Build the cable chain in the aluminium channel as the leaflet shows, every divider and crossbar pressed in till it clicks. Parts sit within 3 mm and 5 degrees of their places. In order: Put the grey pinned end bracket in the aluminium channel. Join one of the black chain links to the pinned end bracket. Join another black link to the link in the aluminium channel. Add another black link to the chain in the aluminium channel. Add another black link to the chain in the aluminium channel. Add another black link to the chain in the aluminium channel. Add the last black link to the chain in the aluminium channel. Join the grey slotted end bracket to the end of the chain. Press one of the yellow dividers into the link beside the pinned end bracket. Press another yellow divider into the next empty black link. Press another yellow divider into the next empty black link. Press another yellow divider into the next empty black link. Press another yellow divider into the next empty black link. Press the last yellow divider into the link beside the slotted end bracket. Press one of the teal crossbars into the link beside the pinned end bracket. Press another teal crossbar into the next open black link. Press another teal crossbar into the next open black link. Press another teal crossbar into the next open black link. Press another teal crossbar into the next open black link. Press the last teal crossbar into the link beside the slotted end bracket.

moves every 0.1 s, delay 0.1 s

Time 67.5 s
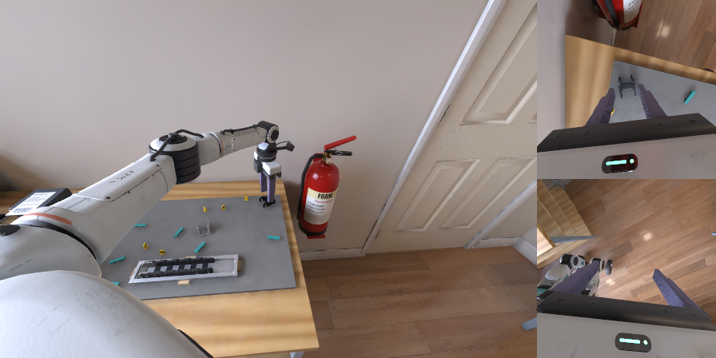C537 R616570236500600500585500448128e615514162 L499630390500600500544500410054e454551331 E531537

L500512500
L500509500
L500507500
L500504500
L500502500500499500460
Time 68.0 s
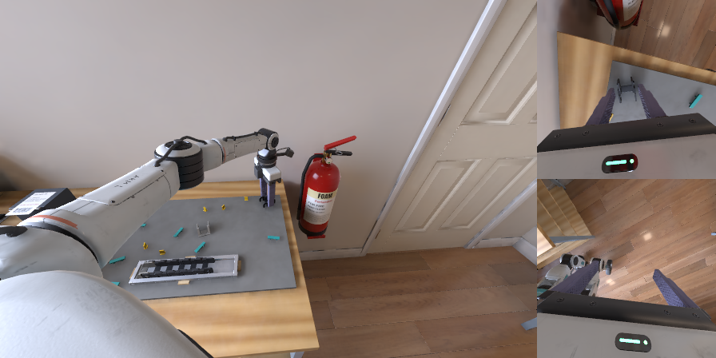C537 R616570236500600500585500448128e615514161 L499635390500600500544500410054e455554330 E531537

L500501500500499500460
L500500500500500500460
hold
L500500500500500500460
L500500500500500500490
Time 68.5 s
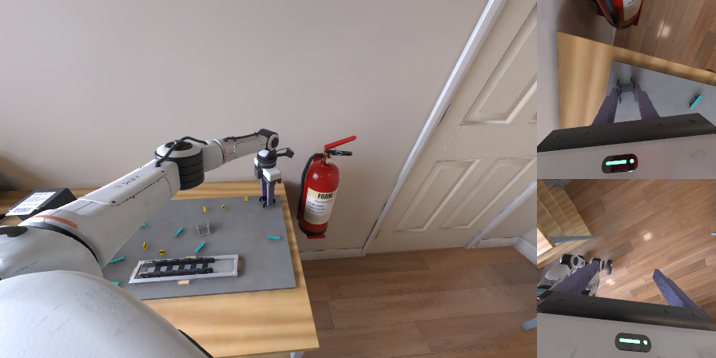C537 R616570236500600500585500448128e615514162 L499636390500600500544500410039e456554330 E531537

L500499500500500500490
L500492500500500500490
L500483499
L497478494499501499500
L493477488498502499500
L487482477498504499500
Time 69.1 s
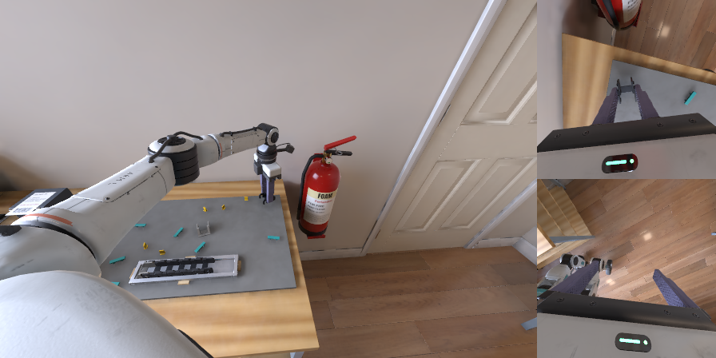C537 R616570236500600500585500448128e615514161 L499631390500600500544500410039e451551331 E531537

L482488465497506499500e453491499
L476494456495507499500e449494494
L473499451494508498500e449497490
L472501448494508498500e452499487
L472501447494508499500e457499485
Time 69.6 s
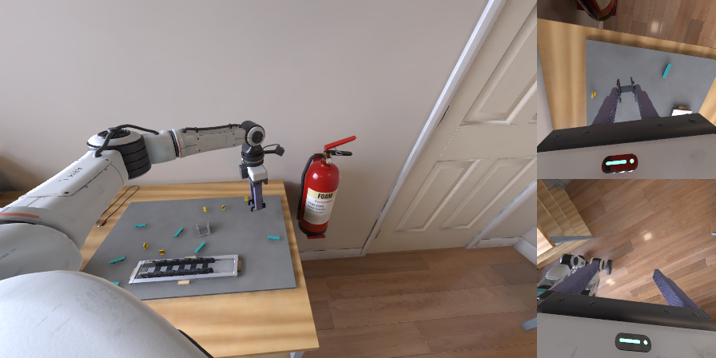C537 R616570236500600500585500448128e615514161 L488624370503600495533495406039e426547329 E531537

L472500448494509499500e460498483
L472501448494509500500e462497481
L472501448494508500500
L472501449494508500500
L475501454494508499500
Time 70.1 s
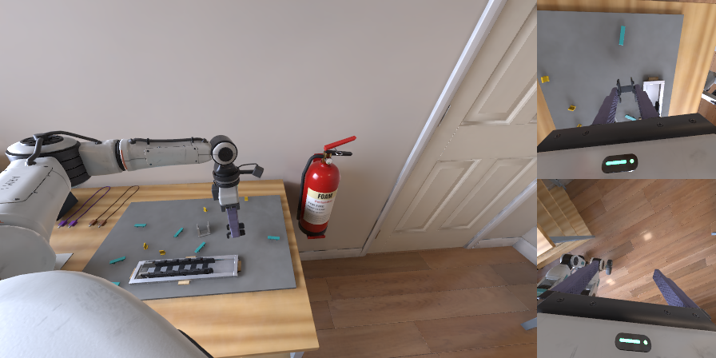C537 R616570236500600500585500448128e615514161 L472624341503599486518486403039e403546319 E531537

L479503460495507500500
L485508472497505500500
L491510483498503500500
L495507492
L498502498499500500500
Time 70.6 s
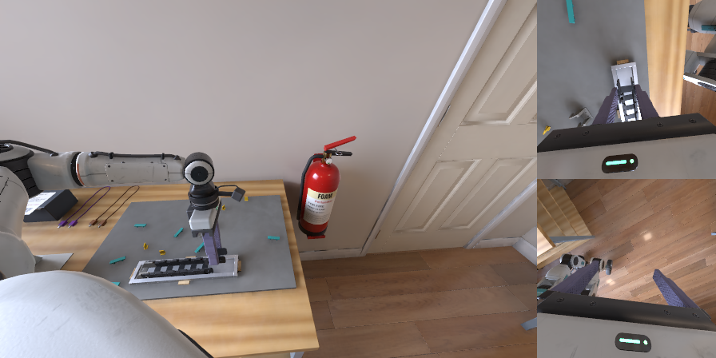C537 R616570236500600500585500448128e615514162 L462627323502598480507480402039e392546310 E531537

L500500500
hold
hold
L500502500
L500504500
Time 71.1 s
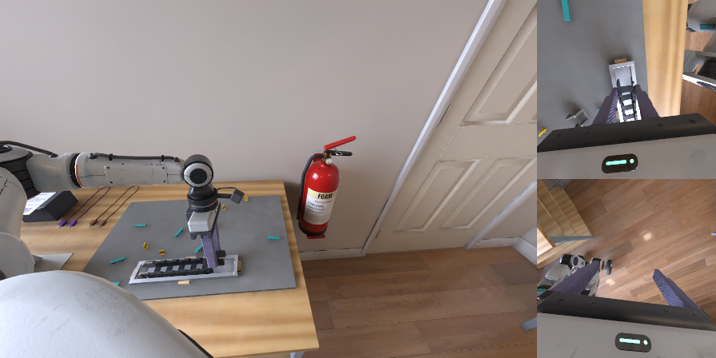C537 R616570236500600500585500448128e615514161 L462627322502598479507479403039e392546310 E531537

L500504499
L500502497
L499502498
L498503499
L498504500
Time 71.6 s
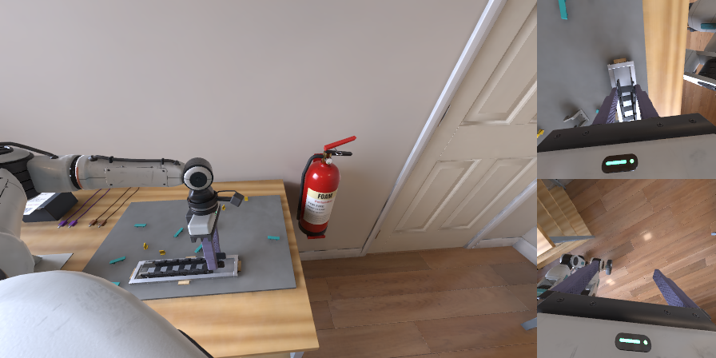C537 R616570236500600500585500448128e615514162 L462629322502598479507479402039e392546310 E531537

L499504500502500500500
L499504500507500501500
L500504499512500501500
L500506499513500501500
L501508499511500501500
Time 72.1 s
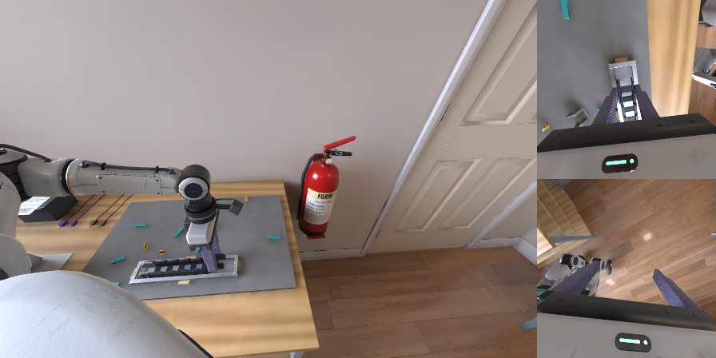C537 R616571236500600500585500448128e615514162 L462631322501600493507493401039e391546309 E531537

hold
L499504499501500500500
hold
L500500500
hold
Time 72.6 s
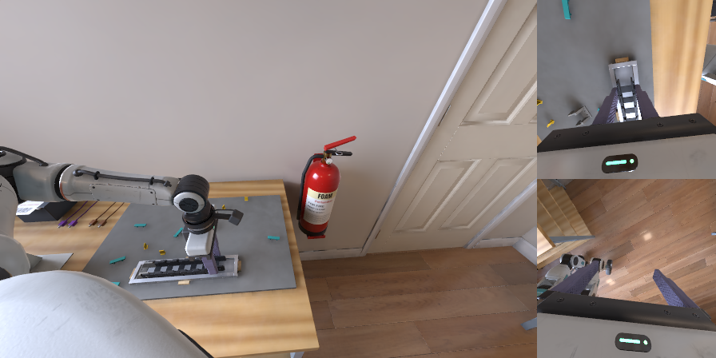C537 R616570236500600500585500448128e615514162 L462632321500600500507500400039e390546308 E531537

hold
L500503500
L501505500
L500506500
L500505500500500500510
L500502500500500500509
